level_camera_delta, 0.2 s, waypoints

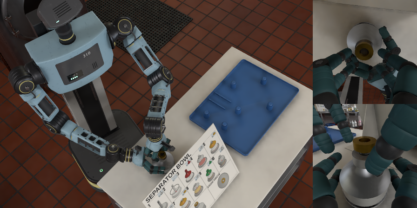R -115 1572 762, 98 17 -10, -10 0 -100, 84, tips 19 -50 131, 19 50 131, -19 53 131, -19 -53 131. L -131 1516 772, 0 100 0, -60 0 -80, 46, tips 19 31 131, 19 -31 131, -19 -31 131, -19 31 131. Base. Camera 1627, -8 83 56, 100 9 0

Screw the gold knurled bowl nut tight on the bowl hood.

R500500500500500501501t500500500i500500500m500478500r500524501 L500499500500500500477t500488500i500512500m500512500r500488500 B500500500
